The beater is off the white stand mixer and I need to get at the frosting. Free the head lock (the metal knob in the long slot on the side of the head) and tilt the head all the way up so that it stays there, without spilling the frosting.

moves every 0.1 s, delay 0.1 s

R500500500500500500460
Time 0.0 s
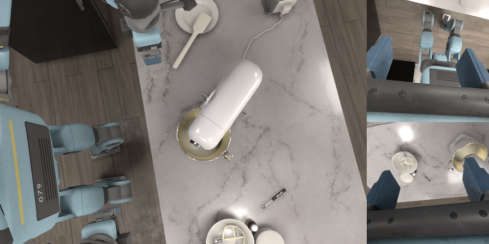C582 R465649209500600500480500598094e443619113 L480653320500600500521500402094e399622377

R503503502499503501460
R509508505498508502460
R516513509497514504460
R521517513497518505477e510495519
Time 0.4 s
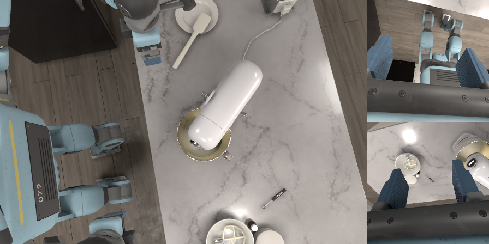C582 R467651211498600498488501599055e444618115 L480652320500600500521500402094e399622377

R525520515497521506500e512495522
R527521515497523507500e515497524
R528522516497524507500e516499524
R528522516498525507500e517502523
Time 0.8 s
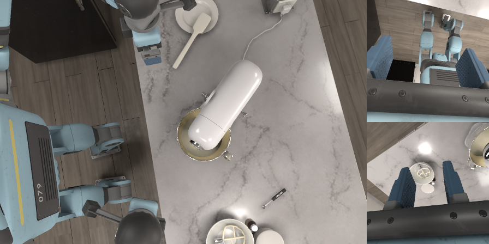C582 R478660217486599496521507598042e449616124 L480652320500600500521500402094e399622377

R528522516499525508500e518504521
R527522517500524509500e518506521
R527521517500523509500e518509520
R528521517500523509500e518511519
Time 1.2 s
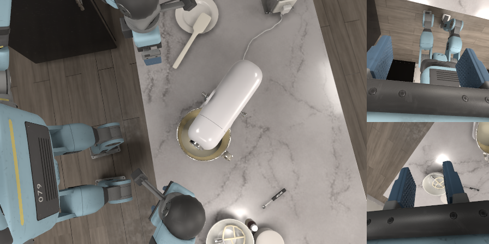C582 R491670225472596501554514583042e457618134 L480653320500600500521500402094e399622377

R528521517501523510500e518512517
R528520517501524511500
R528520516502523511500
R527520516502522511500
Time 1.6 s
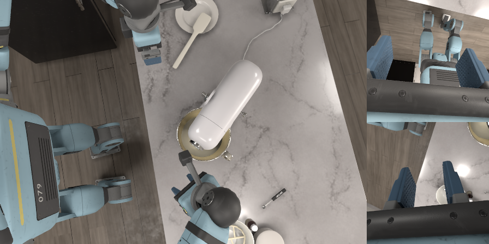C582 R503679233460590514577525559042e465624143 L480653320500600500521500402094e399622377

R527519517502522512500e522528509
R527519517502522513500e522531508
R527520516502522514500e519527510
R527518517502521514500e516524513
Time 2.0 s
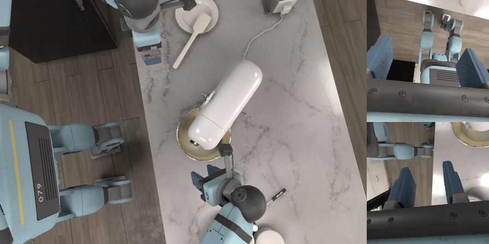C582 R517689241450579534586543528042e477638149 L480653320500600500521500402094e399622377

R527518517502521514500e515524513
R526518517502521515500e514524513
R526517516502520516500
R527517515501520516500
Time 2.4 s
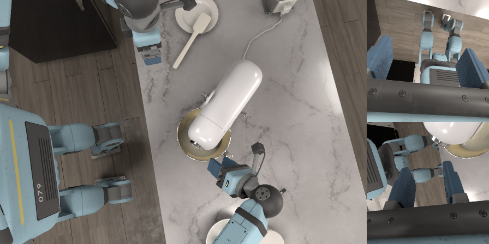C582 R527695248446568550580560506042e481646154 L480652320500600500521500402094e399622377

R526518516501520516500
R526518516500520516500
R526517516500519517500
R525516516500519517500
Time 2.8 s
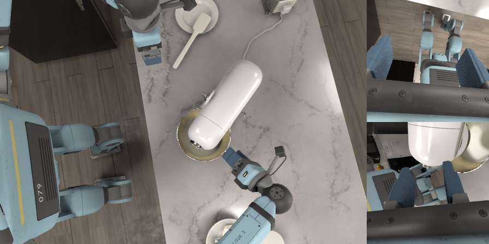C582 R539703255448554566561578484042e487658160 L480653320500600500521500402094e399622377

R525517516499519517500e506521518
R525517516499519517500
R525518516498519518500
R525518515498518518500
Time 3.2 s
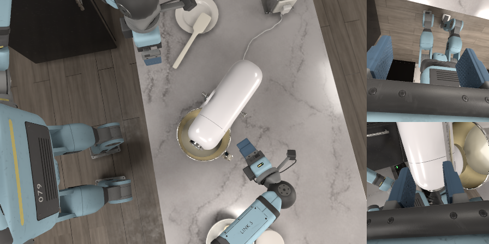C582 R550711262456543579531590469042e490668169 L480653320500600500521500402094e399622377

R525518516498518518500
R524518516497518518500
R521518516496517517500e500526519
R517517516496515515500e498522518
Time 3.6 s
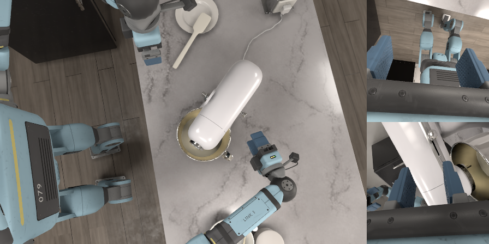C582 R560719269467536587495592461042e491680178 L480653320500600500521500402094e399622377

R511515513497513512500
R505511511497510509500
R501506506498506506500
hold
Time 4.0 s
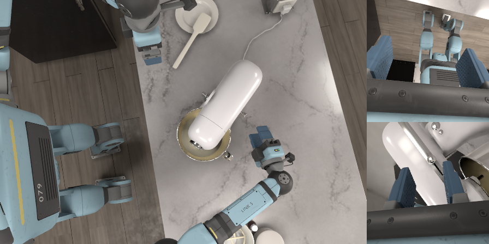C582 R564725274477536591472587459042e490687184 L480653320500600500521500402094e399622377

R500500501
R500500501
hold
hold
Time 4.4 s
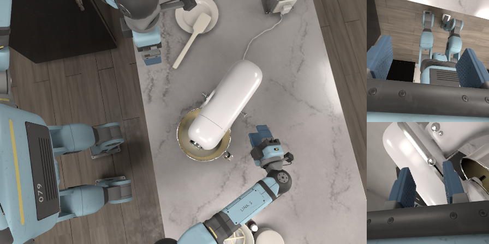C582 R564725275477536591471586459042e490687184 L480653320500600500521500402094e399622377

R496502505
R492504511
R490505516
R489506518
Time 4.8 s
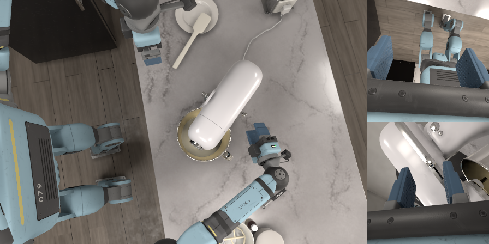C582 R562726278477536591471586459042e490687184 L480653320500600500521500402094e399622377

R489507519
R490507519
R493507516
R496505513
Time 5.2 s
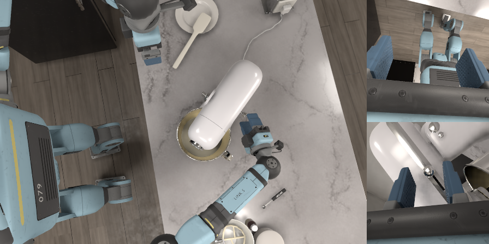C582 R557729286477536591471586459042e490687187 L480653320500600500521500402094e399622377

R497503509
R498502506
R499501503
hold
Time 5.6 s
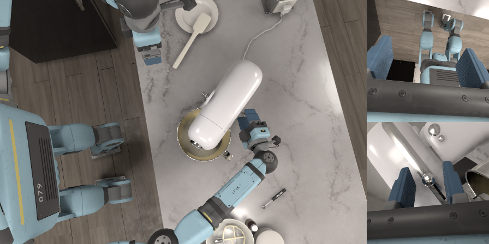C582 R556731290477536591471586459042e489689190 L480653320500600500521500402094e399622377

R500500500500500500460
R500500500500500500460
R500500500500500500465
hold
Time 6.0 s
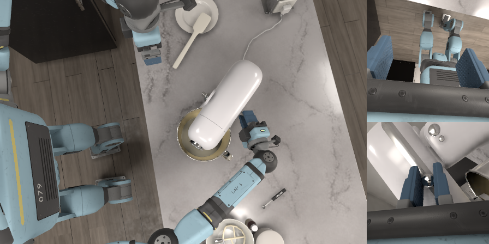C582 R556731290477536591471586459018e489689190 L480653320500600500521500402094e399622377

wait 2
R498500497
R495500493
R492500489
R491500488
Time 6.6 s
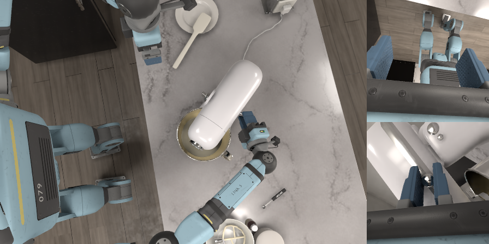C582 R555731289478536591471587459017e490688187 L480653320500600500521500402094e399622377

R492500489e502491483
R493500491e501491486
R495500493e502494491
R497500495
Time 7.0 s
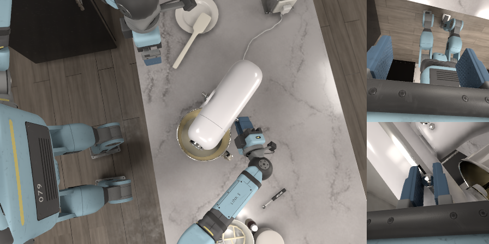C582 R552731284478535591471587459017e491684179 L480653320500600500521500402094e399622377

hold
hold
hold
R499500499500500500525
hold
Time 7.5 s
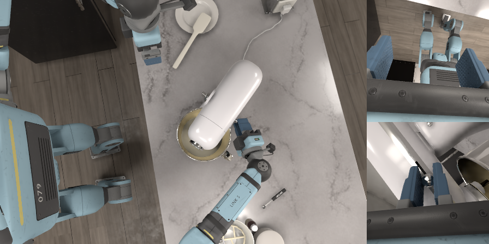C582 R551731283478535591471587459017e491683177 L480653320500600500521500402094e399622377

hold
hold
hold
hold
R503499497
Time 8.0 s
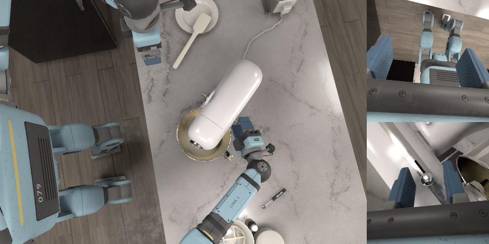C582 R551731283478535591471587459042e491683177 L480652320500600500521500402094e399622377

R508498490
R510496480502502498500
R510494471504505495500
R502491464507509492534
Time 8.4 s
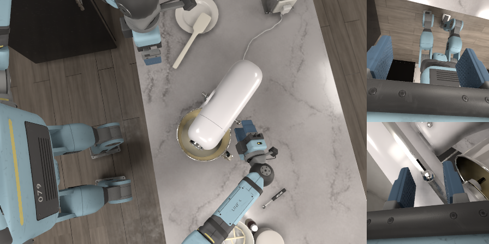C582 R554730278479535591472587460042e491683174 L480653320500600500521500402094e399622377

R488490460509514489500e493494425
R474490459510516487500e486502416
R463490462511517487500 L499499499
R459492469510516489500
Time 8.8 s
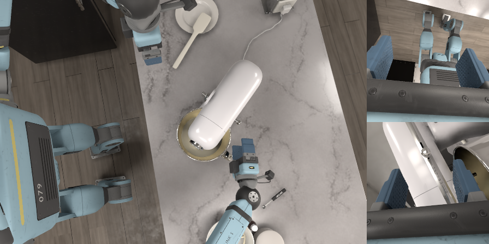C582 R550726262502524597480595477076e488682144 L480653320500600500521500402094e399622377

R460494477507514491500
R461496483506513493500
R461498488505513495500
R461499491504513495500
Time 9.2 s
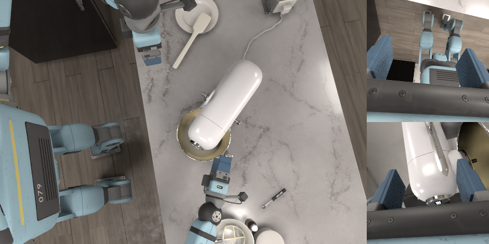C582 R532723250527511596491599492076e477701117 L480652320500600500521500402094e399622377

R461499495504512495500e470567489
R460501500504513496500e472565500
R461502506503513497500e475562511
R470502510502511497500e482551518
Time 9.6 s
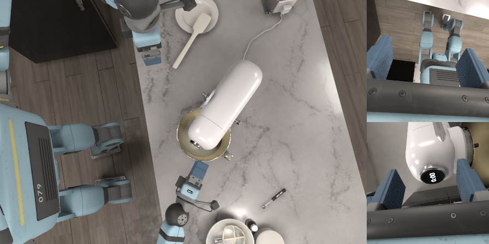C582 R515722247547504588497600497076e465729110 L480652320500600500521500402094e399622377

R482502512502508498500e490534519
R492501508502504499500
R498501503
hold
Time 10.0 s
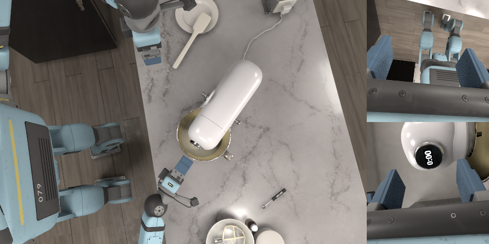C582 R505723250557500582500600500076e459744116 L480652320500600500521500402094e399622377

hold
R504500506
R508500513
R512501518
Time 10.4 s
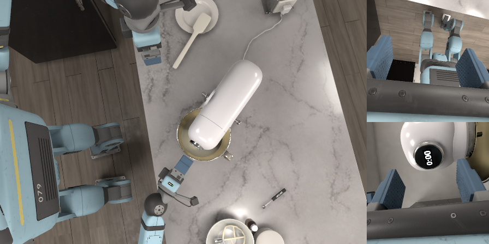C582 R506723251557500582500600500076e460744118 L480652320500600500521500402094e399622377

R513501519
R511500516
R509500512500501500500
R506500508
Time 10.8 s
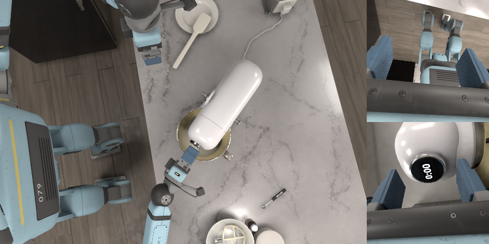C582 R511723259557500582500600500076e464745125 L480653320500600500521500402094e399622377

R504500505
R502500503
hold
hold
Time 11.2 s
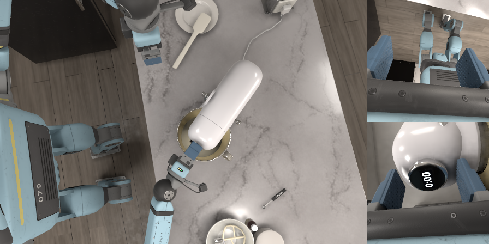C582 R513723262558500582500600500076e466745129 L480653320500600500521500402094e399622377

R500500500500500500460
R500500500500500500460
R500500500500500500460
R500500500500500500460
R500500500500500500460
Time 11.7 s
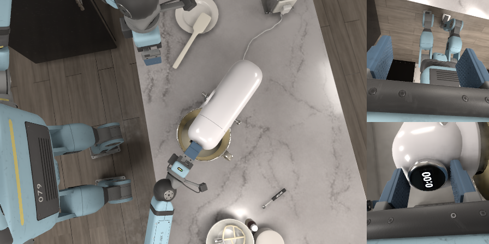C582 R513723262558500582500600500052e466745129 L480653320500600500521500402094e399622377

R500500500500500500490
R500500500500500500490
R500500500500500500490
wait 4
R501495502498500501500
R502490503496500503500
R504481506494500504500
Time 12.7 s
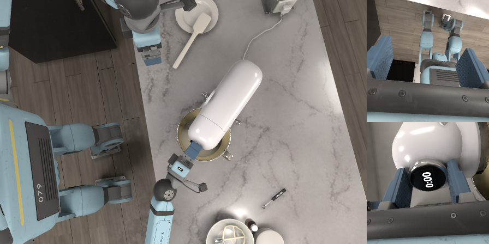C582 R513723262558502582499600498053e466744129 L480653320500600500521500402094e399622377

R506473508492500505500
R508468511491500506500
R509462513490500506500
R510461515489500506500
